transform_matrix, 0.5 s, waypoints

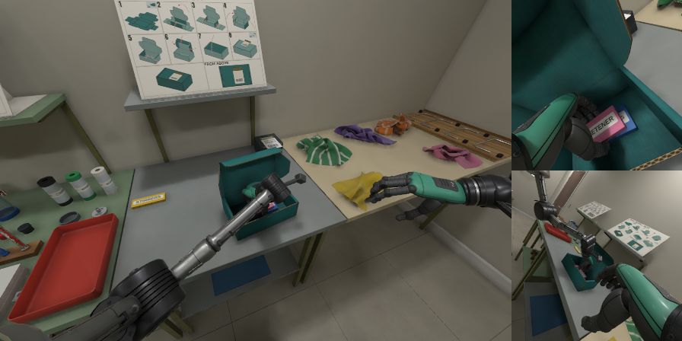R 429 -308 187, 16 46 -87, 26 83 48, 70, tips 15 4 124, 21 89 125, 4 89 125, -13 90 122, -27 92 108. L 540 26 36, 3 2 -100, -85 -53 -3, 46, tips 15 -13 124, 21 -75 125, 4 -74 125, -13 -74 121, -28 -91 109. Base. Head 4 38. Camera 101 6 560, 77 6 -64, 7 -100 0
right matrix: -0.952 0.262 0.157 0.429 0.305 0.835 0.458 -0.308 -0.012 0.484 -0.875 0.187; gripper: 0.070; thumb: 0.015 0.004 0.124; index: 0.021 0.089 0.125; middle: 0.004 0.089 0.125; ring: -0.013 0.090 0.122; little: -0.027 0.092 0.108
left matrix: 0.528 -0.849 0.026 0.540 -0.850 -0.527 0.016 0.026 0.000 -0.031 -1.000 0.036; gripper: 0.046; thumb: 0.015 -0.013 0.124; index: 0.021 -0.075 0.125; middle: 0.004 -0.074 0.125; ring: -0.013 -0.074 0.121; little: -0.028 -0.091 0.109
base: 0.000 0.000 0.000
head: 0.071 0.656

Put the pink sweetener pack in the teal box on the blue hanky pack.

left matrix: 0.528 -0.824 0.205 0.518 -0.849 -0.512 0.127 0.026 0.000 -0.241 -0.971 0.099; gripper: 0.059; thumb: 0.015 -0.008 0.124; index: 0.021 -0.084 0.125; middle: 0.004 -0.084 0.125; ring: -0.013 -0.084 0.121; little: -0.027 -0.097 0.107
